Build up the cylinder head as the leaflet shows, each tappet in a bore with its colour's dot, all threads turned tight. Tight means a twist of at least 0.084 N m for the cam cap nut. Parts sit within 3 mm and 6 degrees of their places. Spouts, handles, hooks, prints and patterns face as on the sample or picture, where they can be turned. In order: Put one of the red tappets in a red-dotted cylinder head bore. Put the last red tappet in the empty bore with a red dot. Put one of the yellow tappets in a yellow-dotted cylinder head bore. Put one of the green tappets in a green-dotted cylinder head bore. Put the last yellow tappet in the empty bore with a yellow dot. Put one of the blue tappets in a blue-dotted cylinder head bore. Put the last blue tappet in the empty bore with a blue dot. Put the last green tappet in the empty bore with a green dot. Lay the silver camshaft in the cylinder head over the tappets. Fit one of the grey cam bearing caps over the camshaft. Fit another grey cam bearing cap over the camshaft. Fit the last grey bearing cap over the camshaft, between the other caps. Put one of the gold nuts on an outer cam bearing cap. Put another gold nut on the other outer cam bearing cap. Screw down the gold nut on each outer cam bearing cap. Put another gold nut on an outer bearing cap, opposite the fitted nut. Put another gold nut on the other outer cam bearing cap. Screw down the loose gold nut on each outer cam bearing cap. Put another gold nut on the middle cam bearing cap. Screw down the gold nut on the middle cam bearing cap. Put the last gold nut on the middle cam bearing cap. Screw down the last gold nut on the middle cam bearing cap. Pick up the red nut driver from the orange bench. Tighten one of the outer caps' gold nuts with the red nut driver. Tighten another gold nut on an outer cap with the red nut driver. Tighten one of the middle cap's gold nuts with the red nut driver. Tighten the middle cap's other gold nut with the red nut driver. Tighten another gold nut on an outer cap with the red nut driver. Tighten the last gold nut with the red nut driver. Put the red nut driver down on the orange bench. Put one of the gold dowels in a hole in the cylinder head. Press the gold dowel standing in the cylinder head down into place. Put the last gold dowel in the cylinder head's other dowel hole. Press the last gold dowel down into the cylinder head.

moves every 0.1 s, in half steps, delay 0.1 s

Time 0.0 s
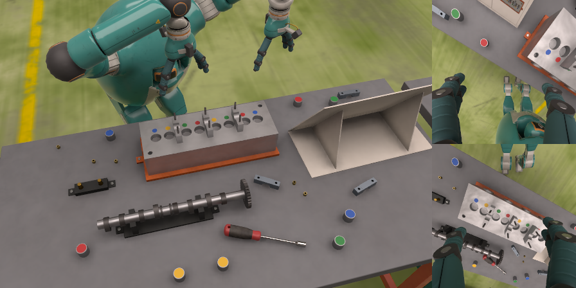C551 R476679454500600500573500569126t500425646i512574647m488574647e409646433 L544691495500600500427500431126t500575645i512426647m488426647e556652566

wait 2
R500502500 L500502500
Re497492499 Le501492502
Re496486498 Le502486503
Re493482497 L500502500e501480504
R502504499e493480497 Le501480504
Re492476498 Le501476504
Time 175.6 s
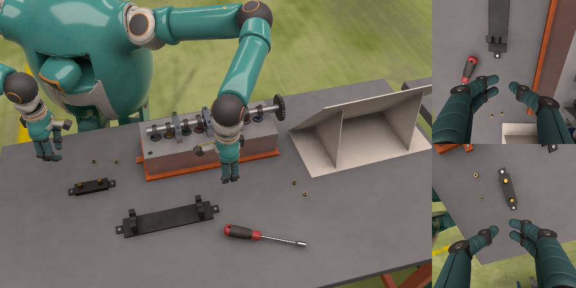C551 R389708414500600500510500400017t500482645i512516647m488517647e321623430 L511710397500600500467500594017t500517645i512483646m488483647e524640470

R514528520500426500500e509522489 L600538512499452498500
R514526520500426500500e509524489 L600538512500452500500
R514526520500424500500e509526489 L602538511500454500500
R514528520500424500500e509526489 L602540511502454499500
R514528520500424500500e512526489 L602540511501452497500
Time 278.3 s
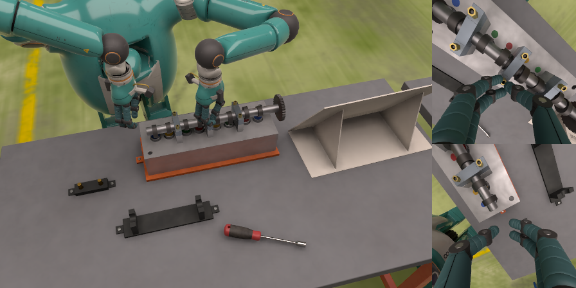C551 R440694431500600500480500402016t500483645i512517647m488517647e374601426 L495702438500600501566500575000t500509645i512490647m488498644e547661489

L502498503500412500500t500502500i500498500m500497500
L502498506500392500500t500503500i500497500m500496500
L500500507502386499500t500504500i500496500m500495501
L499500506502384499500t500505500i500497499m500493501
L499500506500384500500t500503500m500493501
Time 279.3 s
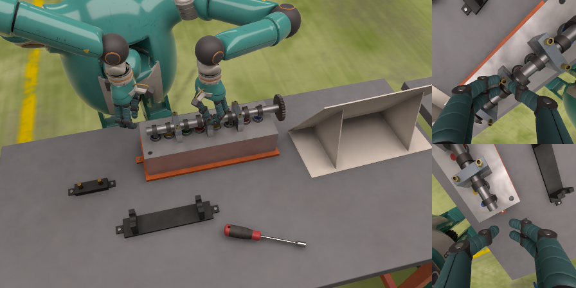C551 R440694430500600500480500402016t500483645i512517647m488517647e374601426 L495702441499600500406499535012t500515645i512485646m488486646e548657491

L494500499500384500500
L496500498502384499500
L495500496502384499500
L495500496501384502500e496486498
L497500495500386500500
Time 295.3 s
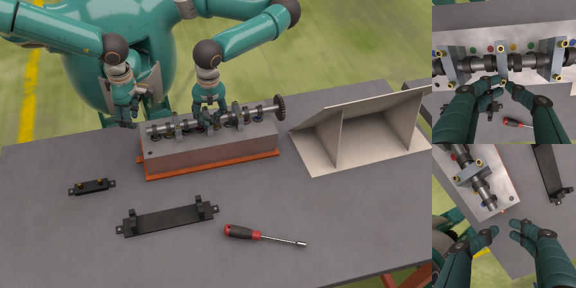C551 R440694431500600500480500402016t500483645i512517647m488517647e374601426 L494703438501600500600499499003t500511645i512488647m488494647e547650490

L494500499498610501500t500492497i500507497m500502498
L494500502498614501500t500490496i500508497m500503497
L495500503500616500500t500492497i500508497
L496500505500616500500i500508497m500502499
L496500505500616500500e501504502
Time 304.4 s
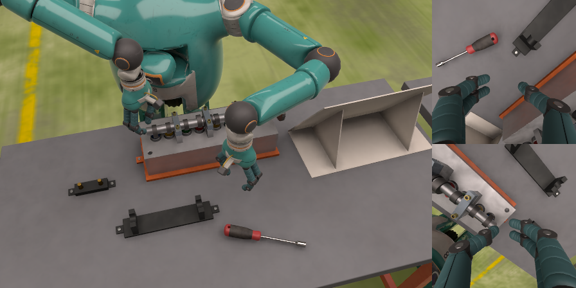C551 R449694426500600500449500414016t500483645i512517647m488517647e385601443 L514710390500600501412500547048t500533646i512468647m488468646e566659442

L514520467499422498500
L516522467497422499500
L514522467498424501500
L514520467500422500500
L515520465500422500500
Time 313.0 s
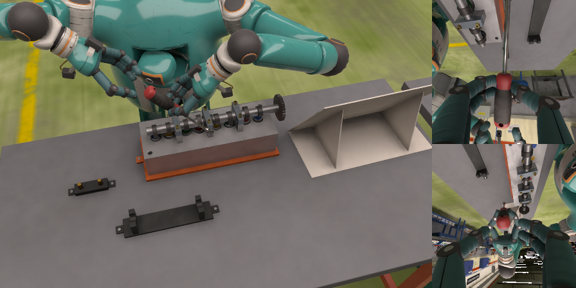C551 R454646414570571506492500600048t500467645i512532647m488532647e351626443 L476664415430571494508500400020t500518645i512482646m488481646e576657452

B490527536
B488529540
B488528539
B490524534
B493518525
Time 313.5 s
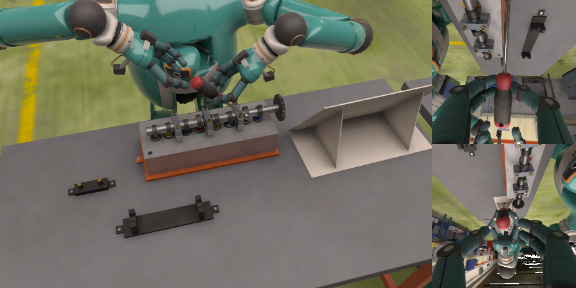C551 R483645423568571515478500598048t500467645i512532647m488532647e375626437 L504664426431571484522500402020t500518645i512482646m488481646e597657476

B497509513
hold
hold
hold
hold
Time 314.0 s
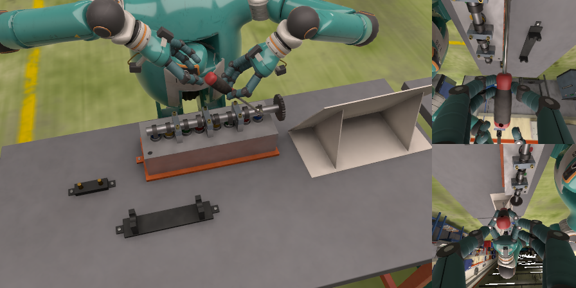C551 R486646423568571517476500597048t500467645i512532647m488532647e379626436 L508664428432571483524500403020t500518645i512482646m488481646e600657480

hold
hold
hold
hold
hold
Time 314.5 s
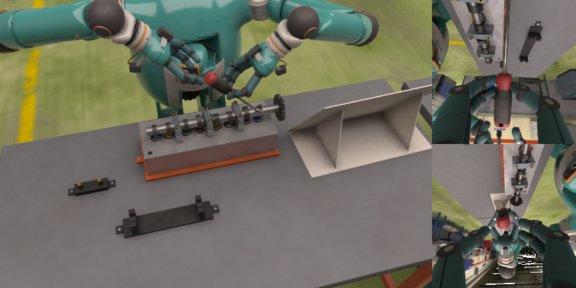C551 R487645424568571517476500597048t500467645i512532647m488532647e379626436 L508664428432571483524500403020t500518645i512482646m488481646e600657480

hold
R507502500
R514508503499500503500
R525516505499498506500
R535522505499498506500
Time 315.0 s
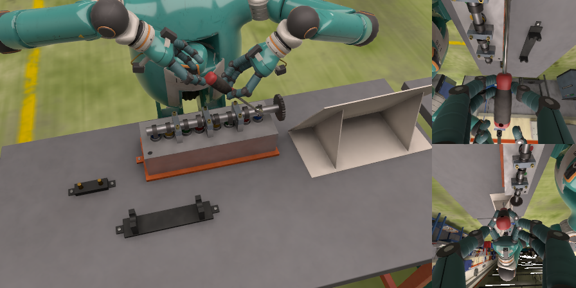C551 R490647424567573517475500597048t500467645i512532647m488532647e382626434 L508664428432571483524500403020t500518645i512482646m488481646e600657480

R539528507
R536534507
R533536509
R530532509e520500491
R523524506
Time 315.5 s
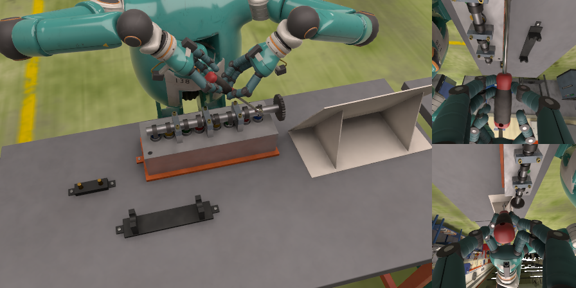C551 R500656427566573518475499597048t500467645i512532647m488532647e389627430 L508664428432571483524500403020t500518645i512482646m488481646e600657480

R515514504
R507508503
hold
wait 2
Rt500508500i500491500m500491500
Rt500511500i500488500m500488500
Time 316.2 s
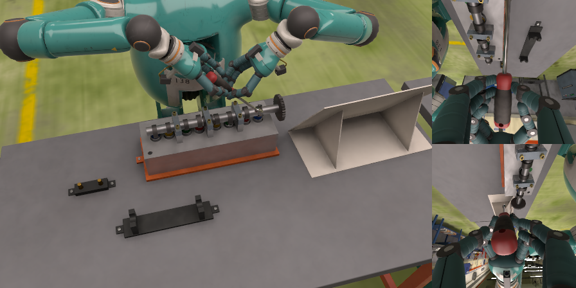C551 R502658427566573517475499597048t500467645i512532647m488532647e390627429 L508664428432571483524500403020t500518645i512482646m488481646e600657480

Rt500511500i500488500m500488500
Rt500503499i500497499m500497499
Rt500511496i500491497m500491497
Rt500521491i500483493m500484494
Rt500527488i500477491m500480492
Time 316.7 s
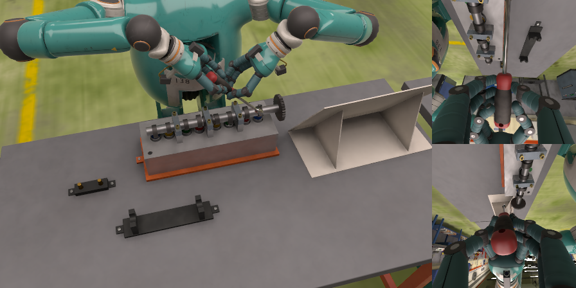C551 R502658427566573517475499597024t500479644i512522646m488518645e390627429 L508664428432571483524500403020t500518645i512482646m488481646e600657480

Rm500484493
Rt500526488i500475490m500485494
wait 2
Lt500491497i500508498m500508498
Lt500501500i500501500m500501500
Lt500502500i500499500m500499500
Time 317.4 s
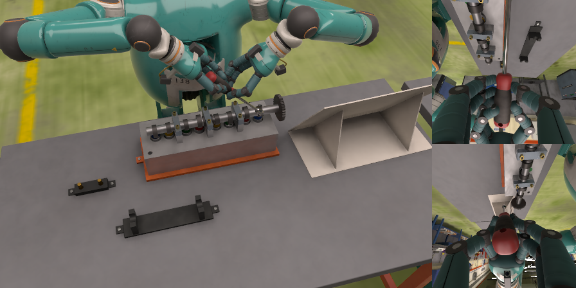C551 R502658427566573517475499597020t500481644i512522646m488514644e390627429 L508664428432571483524500403021t500519645i512481647m488480647e600657480

Rt500520492i500478493m500490497 Lt500502500i500498500m500498500
Rt500517494i500481494m500492498 Lt500503500i500497500m500497500
Rm500492497 Lt500508500i500492500m500492500
Rt500517493i500480493 Lt500516500i500485500m500485500
Lt500522500i500478500m500478500
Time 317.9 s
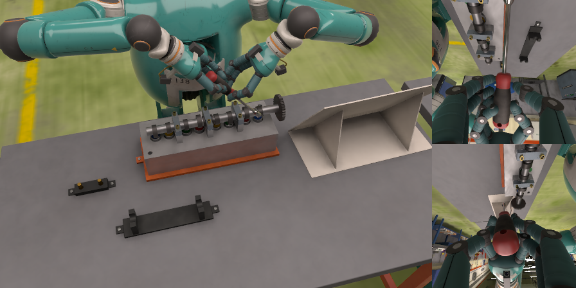C551 R502658427566573517475499597020t500481644i512522647m488515645e390627429 L508664428432571483524500403040t500528646i512472647m488471647e600657480

Lt500526500i500475500m500475500
Rt500516494i500481494m500492497 Lm500483500
Li500490499m500491499
hold
Rt500515494i500482494m500493497
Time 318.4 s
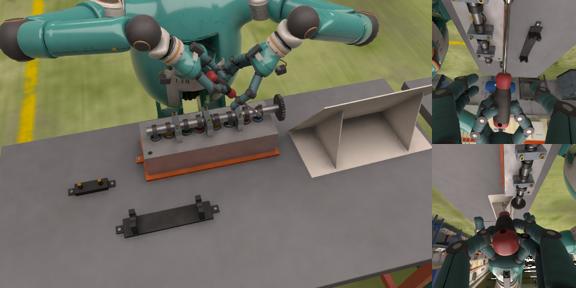C551 R502658427566573517475499597021t500481645i512522647m488515645e390627429 L508664428432571483524500403090t500554646i512447647m488447647e600657480

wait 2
Ri500483494
L503498501
L506494501
L512488504
L521480505
L528480510499502498500
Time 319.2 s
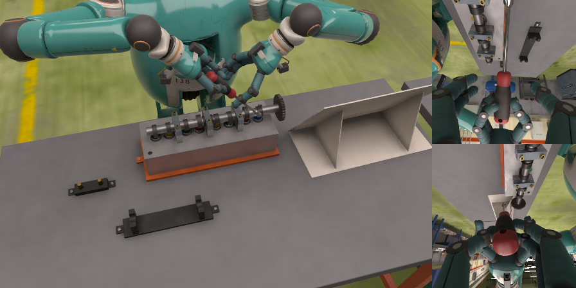C551 R502658427566573517475499597021t500481645i512522647m488515645e390627429 L511662429432571483524500403090t500554646i512447647m488447647e601655482

L537486516499506496500
R502498503497498502500 L545500523500510493500
R504494509492492506500 L549518529502516489500
R510490522482482512500 L554534536503520486500
R516484538471470517500 L556542539502522484500
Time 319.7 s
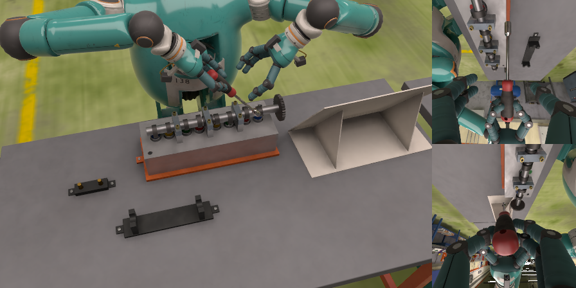C551 R502657429561578516468505595021t500481645i512522647m488515645e394625429 L523664436436576491513499401090t500554646i512447647m488447647e605655489

R522478553464458525500e569450506 L554548541501524487500
R524474561460448530500t500517493i500480493m500491497e590442511 L551550536502522489500
R528472566460440534500t500520491i500479492m500489496e603440519 L541552528502518489500
R529474567463436535500t500522490i500477491m500487495 L527556518502512492500
R526474567469436536500m500488495 L514558510
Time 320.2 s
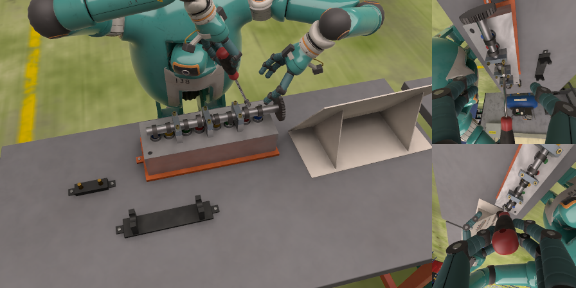C551 R509651445530595508424518562020t500481644i512522647m488514645e418611433 L535678444444583502495499400090t500554646i512447647m488447647e609659498

R525478565474438537500 L503560505502502499500
R522486557482444534500e596472541 L501554502
R518500544489456527500 L500542500
R512514528492472517500 L499528498
R505528511497486509500 L497518499
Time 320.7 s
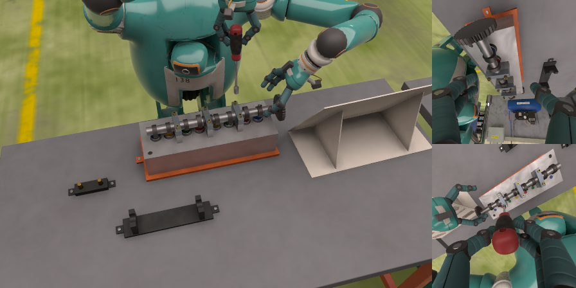C551 R513650458500600500402500520020t500481644i512522647m488514645e441605441 L536691445444583504494500400090t500554646i512447647m488447647e610664501

R502528503 L499504498
R500524500
R500514500
R500506500
hold
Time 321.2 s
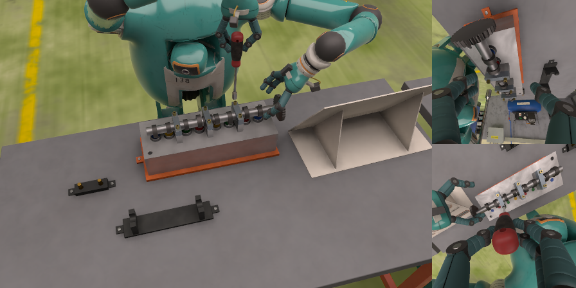C551 R513655459499600500402499518020t500481644i512522647m488514645e442607439 L536691445444583504494500400090t500554646i512447647m488447647e610665501

hold
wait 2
R500502500
R501506502
R502512503
R502516503
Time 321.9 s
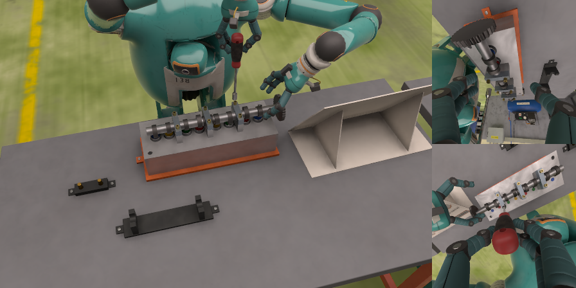C551 R514656459499600500402499518020t500481644i512522647m488514645e443608439 L536691445444583504494500400090t500554646i512447647m488447647e610664501

R502514503503500501500
R502512503
hold
R500502500
Re497496502
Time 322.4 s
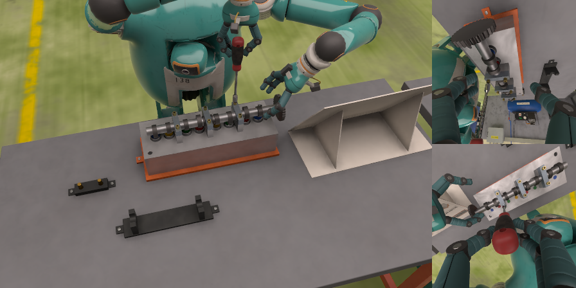C551 R514659460499600501402499518020t500481644i512522647m488514645e443609438 L536691445444583504494500400090t500554646i512447647m488447647e610664501

hold
hold
hold
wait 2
R500500500
R503502501
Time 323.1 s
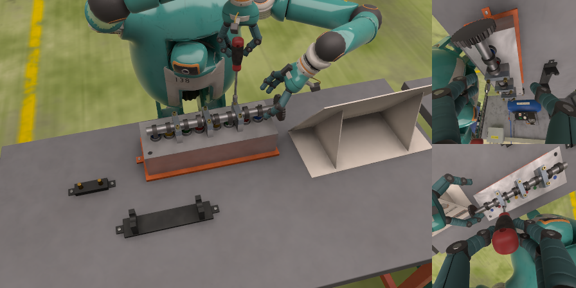C551 R514659459499600501402499518020t500481644i512522647m488514645e443609439 L536691445444583504494500400090t500554646i512447647m488447647e610664501

R503504501
R500504500
R500506500
R500508500502504499500
R500506500500534500500e493490505
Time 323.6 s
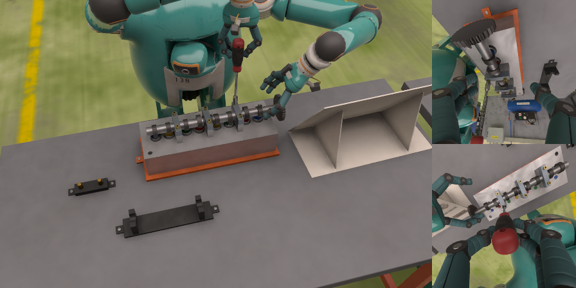C551 R514660460499600501402499519020t500481644i512522646m488514645e443610438 L536691445444583504494500400090t500554646i512447647m488447647e610664501

R501506497500566500500
R502506496500580500500t500522490i500476490e492480513
R503504498500578500500i500475490m500488495
R502504499500550500500t500523489
hold
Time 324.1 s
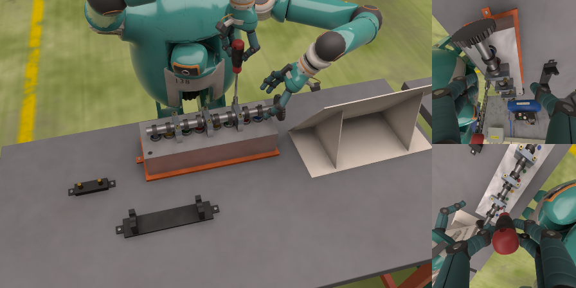C551 R515661459500600501429499571020t500481644i512522646m488514645e442605441 L536691445444583504494500400090t500554646i512447647m488447647e610665500

hold
hold
hold
R501500497500546500500e493480514
R501504494500584500500
R501504497500564500500
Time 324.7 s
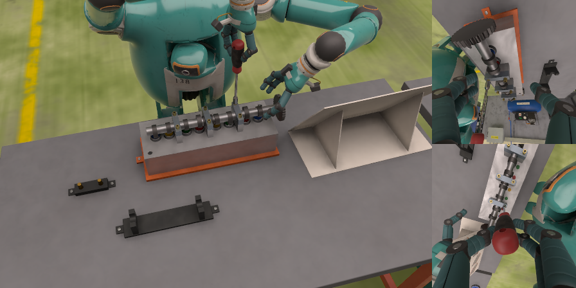C551 R515661458500600501455499589019t500481644i512522646m488514645e441602444 L536691445444583503494500400090t500554646i512447647m488447647e610665501

hold
R500502500500504500500
hold
hold
R500502500500532500500e495486513
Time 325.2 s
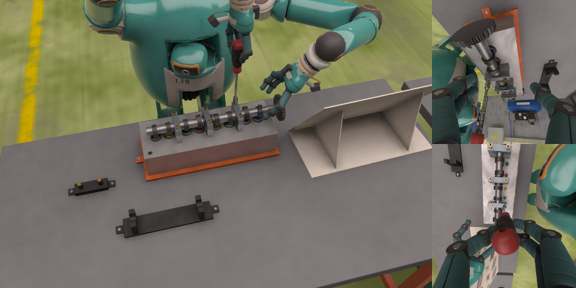C551 R515661458501600501465499594019t500481644i512522646m488514645e441601444 L536691445444583504494500400090t500554646i512447647m488447647e610665501

R501502497500558500500
R501502497500544500500
R499502498500518500500
hold
hold
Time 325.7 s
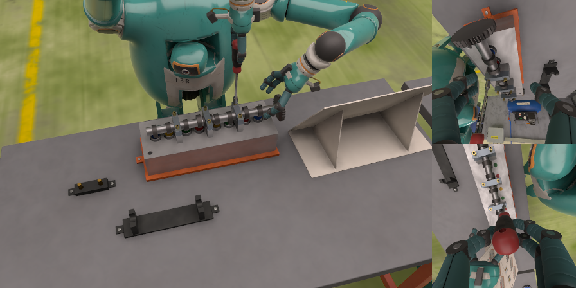C551 R515661458501600501493499600019t500481644i512522646m488514645e440599447 L536691445444583504494500400090t500554646i512447647m488447647e610665501

R500502500500524500500
R499502498502544499500e494484516
R499502498502534499500
Ri500474489m500487495
hold
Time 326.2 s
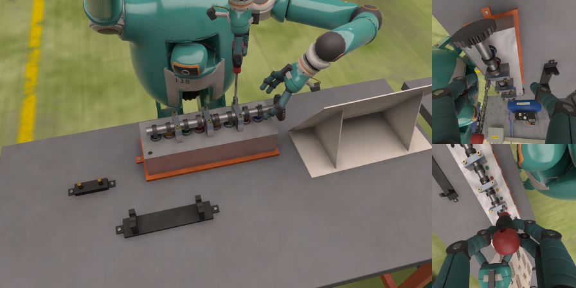C551 R514661458501600501515499599019t500481644i512522646m488514645e439597449 L536691445444583504494500400090t500554646i512447647m488447647e610665500

hold
R500502500500528500500e503506493
R499502498500552500500
R499502498500542500500
hold
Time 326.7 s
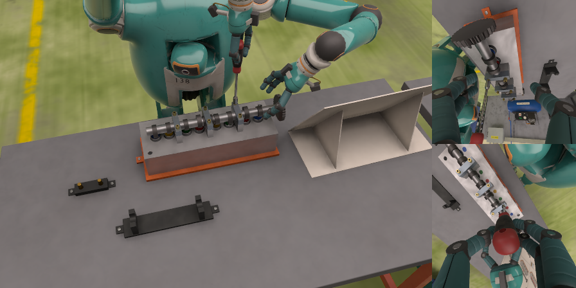C551 R514661457501600501538499592019t500482644i512522646m488513644e439596449 L536691445444583504494500400090t500554646i512447647m488447647e610665501

hold
hold
R500502500500492500500t500522490m500489496
R501500502500484500500
R501496502500488500500
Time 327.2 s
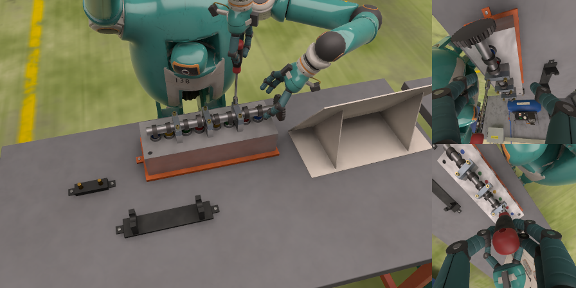C551 R514661457501600501534499594019t500481644i512522646m488513645e439597448 L536691445444583504494500400090t500554646i512447647m488447647e610665501

R500490500
R500486500t500521491m500491496
R500484500499498498500
R501484497500486500500t500520491i500475490
R502484492500472500500
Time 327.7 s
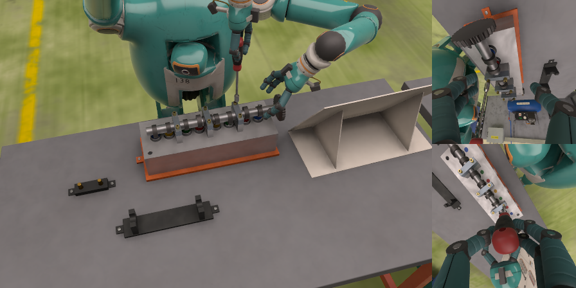C551 R514658457502600500528499596019t500481644i512522646m488512644e439597448 L536691445444583503494500400090t500554646i512447647m488447647e610665501

R505488487500450500500i500476491m500492497
R505490482498432501500e511522480
R505494479498418501500t500520492i500476490e513524479
R506496477498410501500t500519492m500493497e511526478
R506496477500406500500e513528477
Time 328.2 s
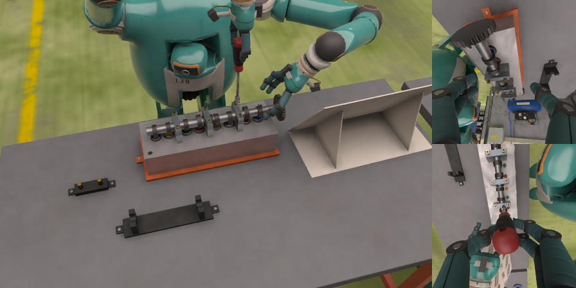C551 R516656452501600500464500593019t500481644i512522647m488513645e441603443 L536691445444583503494500400090t500554646i512447647m488447647e610665501

R508500476501408502500e515534475 Le499504498
R507500478500414500500e515530480
R506502481500424500500e508522487
R504514485500444500500
R503512493498462501500
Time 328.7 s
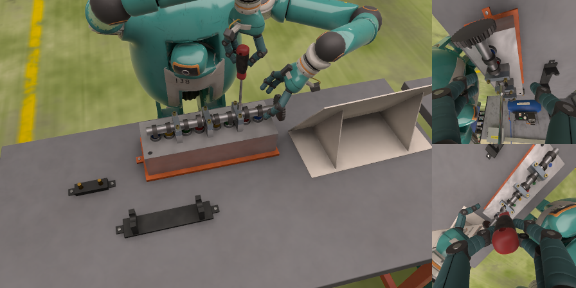C551 R518656447500600501411499546019t500481644i512522646m488513645e444610438 L536691445444583503494500400090t500554646i512447647m488447647e610665501

R501516494500482500500
R502512499500494500500
R500506500
hold
hold
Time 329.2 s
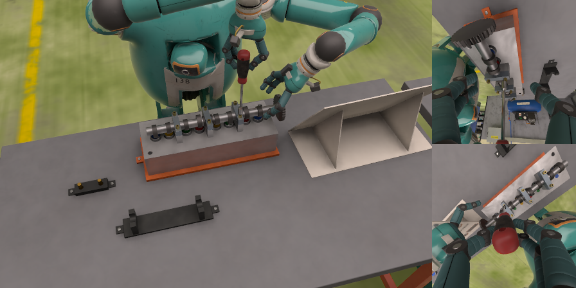C551 R518659446499600501408499538019t500481644i512522646m488513645e445613436 L536691445444583504494500400090t500554646i512447647m488447647e610665500

hold
hold
R501500497
R499500496
R501502497
hold
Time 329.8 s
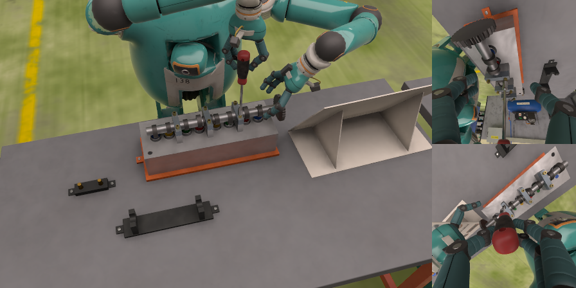C551 R518659446499600501408499538019t500481644i512522646m488513645e445613436 L536691445444583504494500400090t500554646i512447647m488447647e610665500

R500506500
R500508500500506500500
R502506499500538500500
R501506497500570500500e495482511
R499506496500586500500
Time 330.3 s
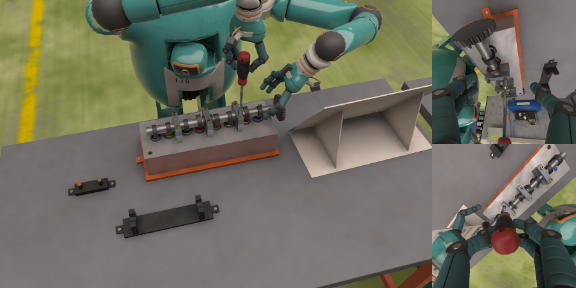C551 R518660446500600501421499561019t500481644i512522646m488512644e444611437 L536691445444583504494500400090t500554646i512447647m488447647e610665500

R499504496500590500500e495478513
R501504494500590500500t500520491i500475490
R501504497500584500500e493480514
R500504500500554500500
hold
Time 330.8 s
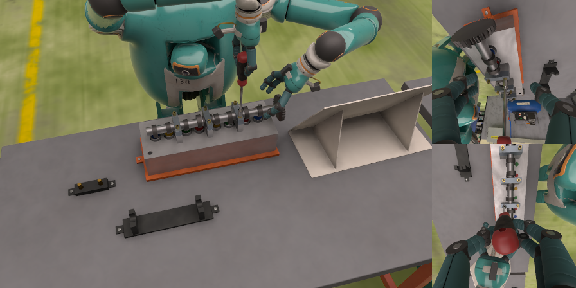C551 R518661445501600500481500598019t500481644i512522646m488512644e443606441 L536691445444583503494500400090t500554646i512447647m488447647e610665500

hold
hold
hold
R500498500
R499500498500526500500
R498504497500568500500e495482513
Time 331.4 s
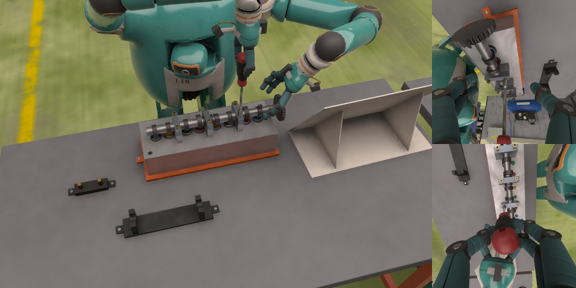C551 R518661445500600501484499599019t500481644i512522646m488512644e443606441 L536691445444583504494500400090t500554646i512447647m488447647e610665500

R499504498500574500500
R500504500500542500500
hold
hold
R498504497502542499500e498488508
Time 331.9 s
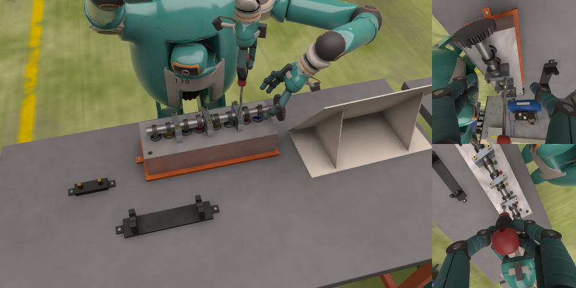C551 R518661444501600500524500597019t500481644i512522646m488513644e442603443 L536691445444583504494500400090t500554646i512447647m488447647e610665500

R498504497502578499500
R499504498500558500500
R499504498500522500500
Rt500521491i500474489m500491497
hold
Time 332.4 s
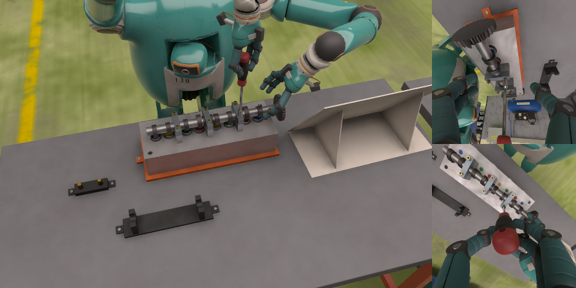C551 R517661444501600500558499581019t500481644i512522646m488513644e441601445 L536691445444583504494500400090t500554646i512447647m488447647e610665501

hold
R501504502501492502500
R501502502501484502500
R502498499500488500500
R500492500500494500500t500520491i500475489m500493497e498494508
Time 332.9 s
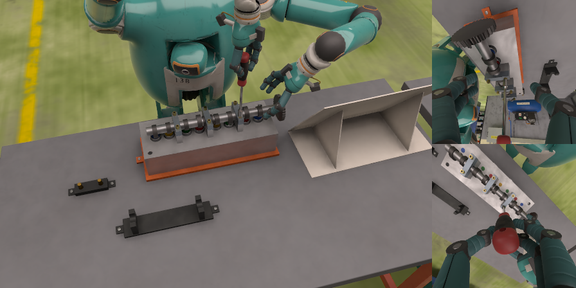C551 R517661444501600501552499585019t500481644i512522646m488512645e442602445 L536691445444583504494500400090t500554646i512447647m488447647e610665501

R498488501e500490510
R498486501500496500500e495496503
R493484500500482500500
R483484497500466500500
R474488494500442500500
